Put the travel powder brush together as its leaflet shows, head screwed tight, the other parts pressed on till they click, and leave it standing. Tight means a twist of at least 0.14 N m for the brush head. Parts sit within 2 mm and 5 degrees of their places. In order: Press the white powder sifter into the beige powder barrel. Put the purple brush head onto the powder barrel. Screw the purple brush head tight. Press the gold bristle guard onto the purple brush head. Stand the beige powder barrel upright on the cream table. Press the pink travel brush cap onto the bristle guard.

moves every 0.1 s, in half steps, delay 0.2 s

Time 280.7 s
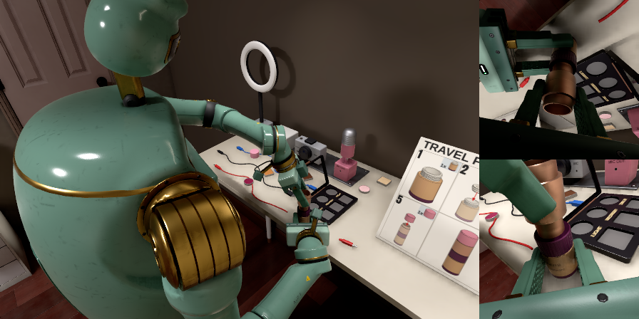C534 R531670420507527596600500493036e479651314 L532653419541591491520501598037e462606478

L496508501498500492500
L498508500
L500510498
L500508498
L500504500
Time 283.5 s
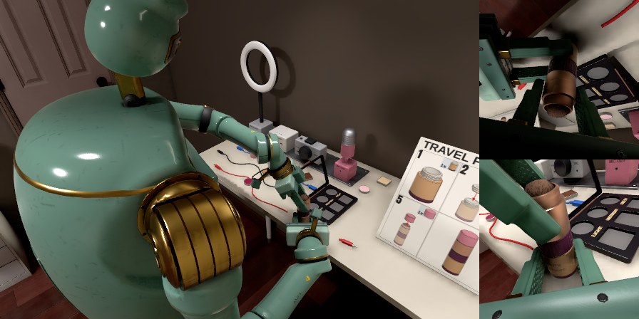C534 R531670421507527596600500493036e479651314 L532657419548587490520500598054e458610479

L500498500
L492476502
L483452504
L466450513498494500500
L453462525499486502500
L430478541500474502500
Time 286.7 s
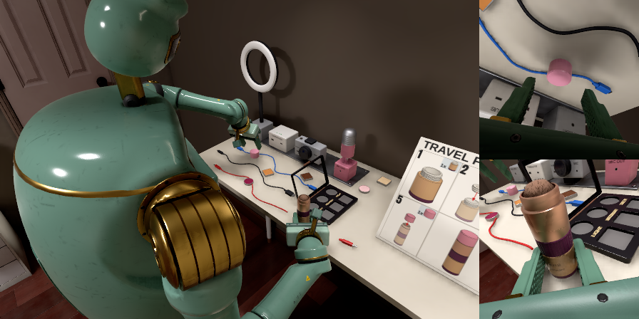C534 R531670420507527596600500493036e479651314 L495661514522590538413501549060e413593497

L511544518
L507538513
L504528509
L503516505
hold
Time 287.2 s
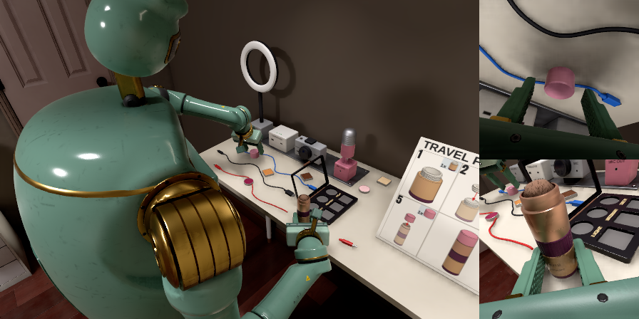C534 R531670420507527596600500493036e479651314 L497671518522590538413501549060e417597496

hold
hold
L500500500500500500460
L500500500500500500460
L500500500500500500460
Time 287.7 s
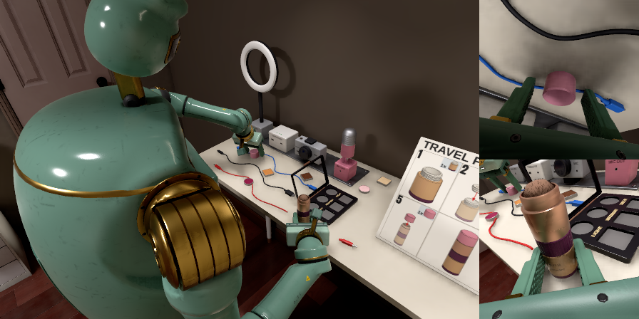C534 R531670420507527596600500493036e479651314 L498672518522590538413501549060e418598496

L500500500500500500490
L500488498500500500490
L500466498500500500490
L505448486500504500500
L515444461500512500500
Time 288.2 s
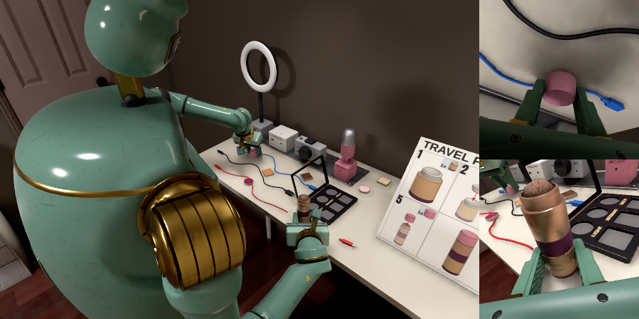C534 R531670420507527596600500493036e479651314 L497671518522590538413501549037e417598496

L523444436500522502500e506478507
L531438413500530502500
L536434398500534500500
L540434391500536500500
L540438389500536500500
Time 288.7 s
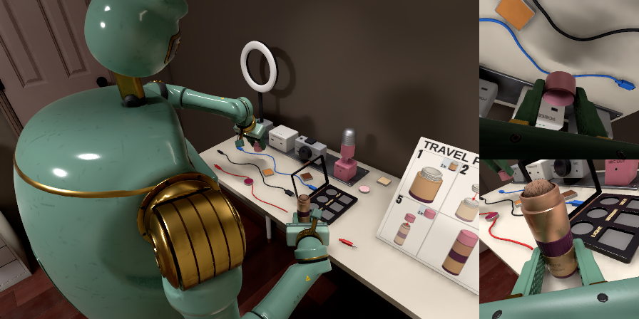C534 R531670421507527596600500493036e479651314 L504654500530589534425500566037e418592498

L541444386498538500500
L540450384500538500500
L542456382500538500500
L541464378500538500500
L540472376498538500500
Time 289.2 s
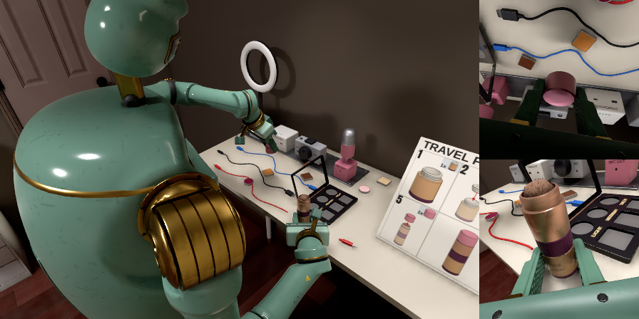C534 R531670421507527596600500493036e479651314 L513641474538589523448500586037e428592497

L540480376500538500500
L540490376500538500500
L540496376500536500500
L539502377498536500500
L534508390498532500500
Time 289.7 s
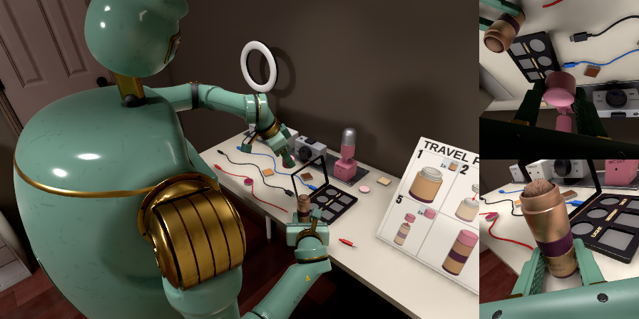C534 R531670421507527596600500493036e479651314 L526635438544590508483499599037e455594488

L526516417500524498500
L516526448500514498500
L507538480
L499540496
L498522500
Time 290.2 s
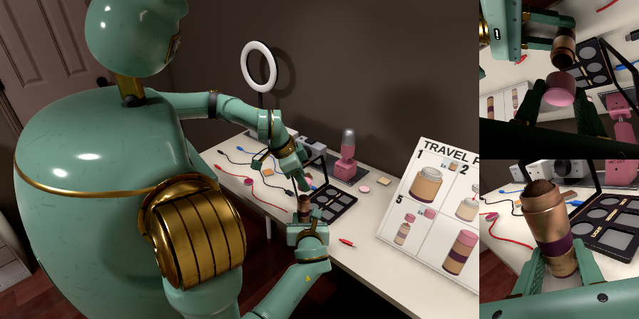C534 R531670421507527596600500493036e479651314 L532641419544590500502499600037e467600478

hold
hold
hold
L500504502500502506500
L502508501501502510500
L504510499499500513500
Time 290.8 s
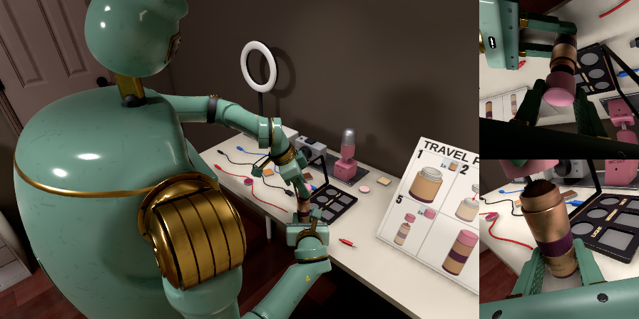C534 R531670421507527596600500493036e479651314 L532644419544590500502499600037e466602478

L502512500500500515500
L500510502501500512500
L500508500502500508500
L498506500
L494504501
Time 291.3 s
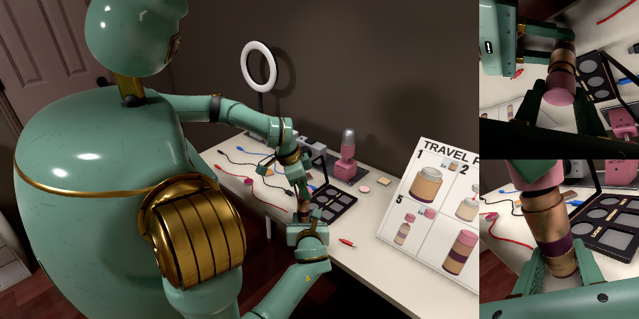C534 R531670421507527596600500493036e479651314 L533647420534594499502500600037e468600476

L490502501500500498500
L492502500500500492500
L496504499498500486500
L498504500500500484500
L500504500499500488500
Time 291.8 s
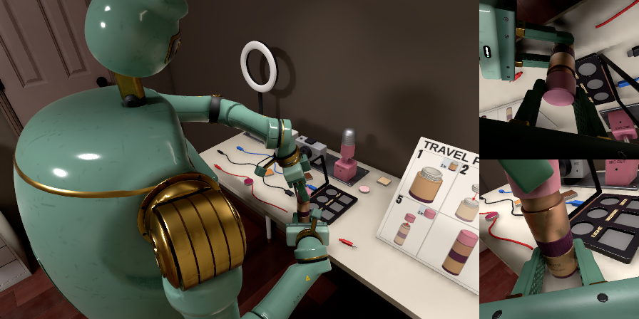C534 R531670421507527596600499493036e479651314 L531648420536593500502500600037e467601477

L502506500500500494500
L502506500
hold
hold
hold
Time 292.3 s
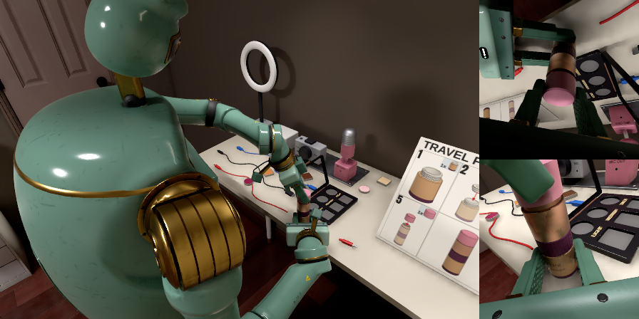C534 R531670421507527596600500493036e479651314 L532649420544590499503499600037e464605478

L500502500
L500508500
L500510500
L502512500
L502518500
L502518500
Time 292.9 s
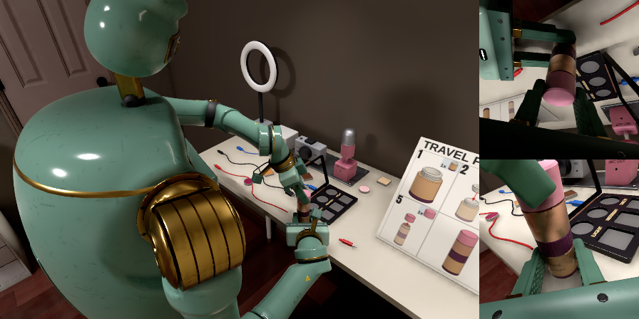C534 R531670421507527596600500493036e479651314 L532650420544590499503499600037e464605477

L502520501
L502518501
L502514501
L500508502
L500504502
L500498502500498500500
L500494502
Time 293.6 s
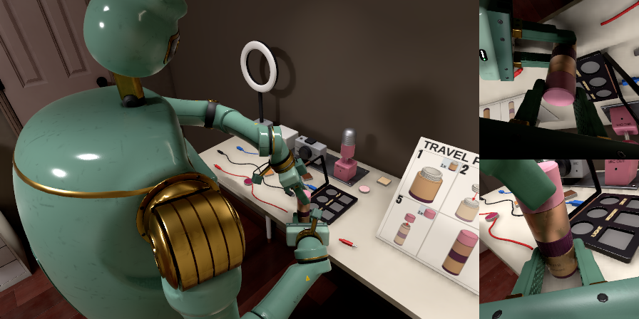C534 R531670421507527596600500493036e479651314 L532650419544590499503500600037e464606477

hold
L500494500
hold
hold
R500500500500500500500 L500500500
hold
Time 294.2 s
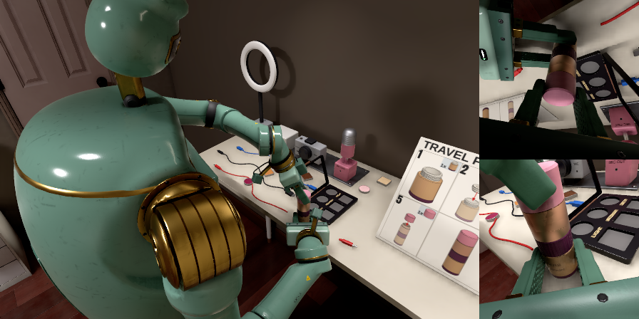C534 R531670421507527596600500493036e479651314 L532650420544590499502500600037e464605477

hold
hold
R498498500500500500523 L498498500500500500523
hold
hold
L500500498
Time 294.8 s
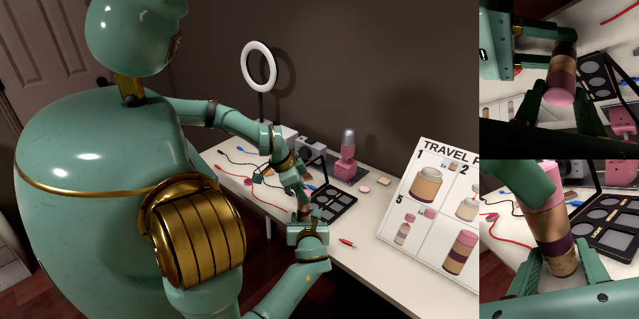C534 R531670421507527596600500493058e479651314 L532650420544590499502500600051e464605477

R499498496 L500498498
R498488476 L492472500
R497474449 L480438501
R495452433 L467410500
R493434432500500500500 L459398500
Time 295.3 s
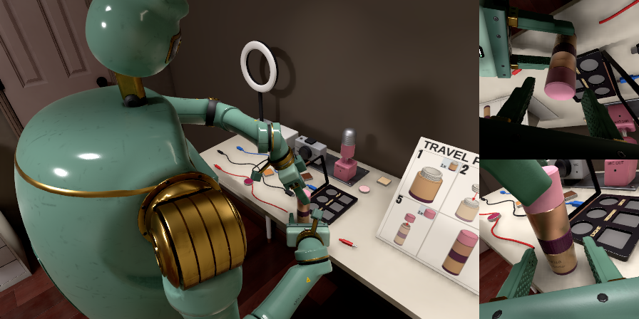C534 R531668418507527596600500493059e478651312 L531646420544590499502500600060e464604478

R494432446 L461412502
R496444462e494494470 L469436502
R499466480 L484466500
R498486492
R500496498
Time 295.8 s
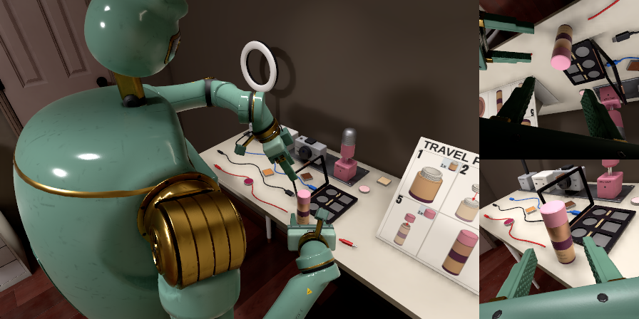C534 R530653403507528596600500492059e476649299 L522625420545589499502500600060e465588484

hold
hold
L498498500
hold
hold
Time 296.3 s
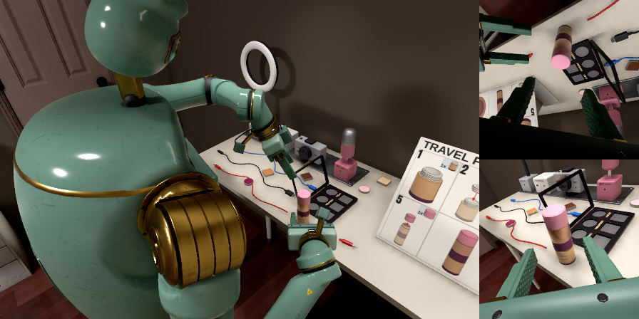C534 R530653403507528596600500493059e476649298 L522625420544590499502500600060e465588484

hold
hold
hold
hold
hold
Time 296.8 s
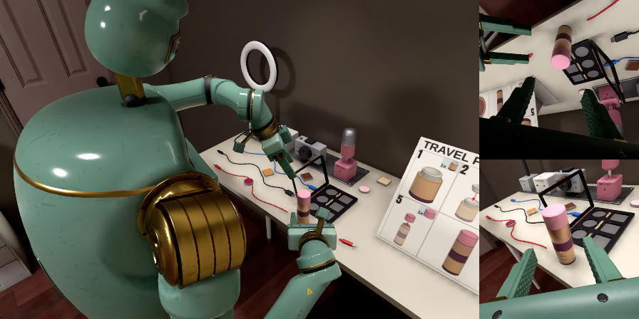C534 R530653403507528596600500493059e476649298 L522624420544590499502500600060e465588484

done
